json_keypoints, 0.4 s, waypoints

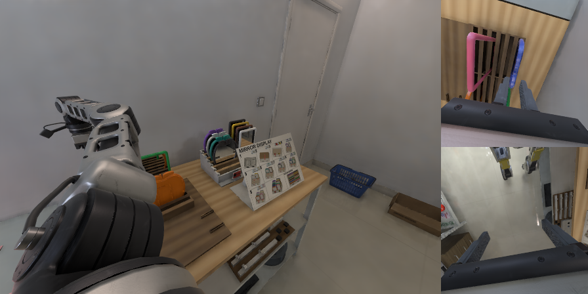R 323 -110 405, 0 0 -100, 0 100 0, 110. L -27 778 271, 0 0 -100, 0 100 0, 22. Base. Head 55 25. Camera 93 76 563, 52 74 -42, 82 -57 0
{"right": {"points": [323.2, -109.8, 524.6, 323.3, -174.5, 404.5, 323.3, -44.5, 404.8]}, "left": {"points": [-27.9, 778.3, 391.2, -27.4, 799.3, 271.2, -27.5, 757.3, 271.2]}, "base": [0.0, 0.0, 0.000], "head": [0.961, 0.436]}

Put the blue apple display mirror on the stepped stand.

{"left": {"points": [-25.7, 784.3, 293.6, -25.8, 804.5, 173.4, -25.9, 762.6, 173.7]}, "base": [0.1, 0.0, 0.000]}
